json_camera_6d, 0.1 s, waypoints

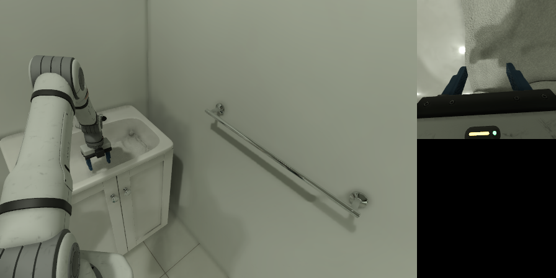R -500 114 995, -16 77 61, 71 -34 61, 70. Camera 1532, 16 -77 -62
{"arm": {"position": [-0.500, 0.114, 0.995], "rotation": [-0.683, -0.534, 0.499, 0.713, -0.338, 0.614], "gripper": 0.070}}

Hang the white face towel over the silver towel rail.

{"arm": {"position": [-0.504, 0.130, 1.009], "rotation": [-0.686, -0.530, 0.498, 0.710, -0.338, 0.618], "gripper": 0.070}}
